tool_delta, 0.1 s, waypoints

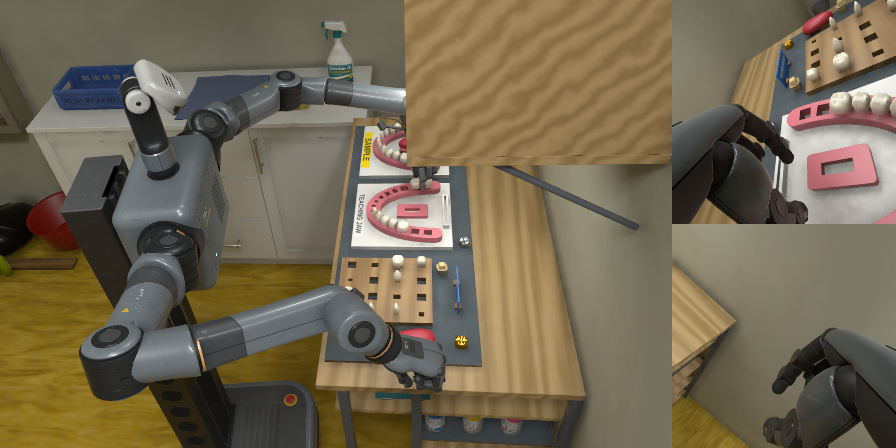R 58 939 581, 0 100 -1, 100 0 1, 13, tips 17 26 123, 25 66 125, 6 44 75, -13 40 67. L 140 1147 1380, 2 100 0, -35 1 94, 24, tips 16 -19 123, 26 -74 125, 6 -45 69, -13 -41 63. Camera 1270, -7 69 72, 100 9 0

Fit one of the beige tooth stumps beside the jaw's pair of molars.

R499501501500500499501t500499500i500500500m500499500r500500499 L508461501500500503501t499501500i499500500m500500504r500500503
